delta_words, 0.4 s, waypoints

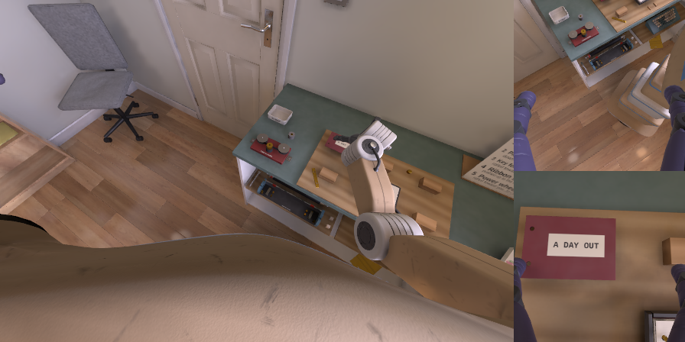R 387 579 410, 30 84 46, 85 -1 -53, 126, tips 0 -82 142, 0 81 143. L -299 144 143, 56 76 33, 48 2 -88, 126, tips 0 75 146, 0 -74 147. Base. Head 8 62. Camera 668, 0 89 46, 100 0 0

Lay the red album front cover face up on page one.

R left 20 down 26 away 47 ccw 1t500500500i500501500 L right 0 B500500500 E502499
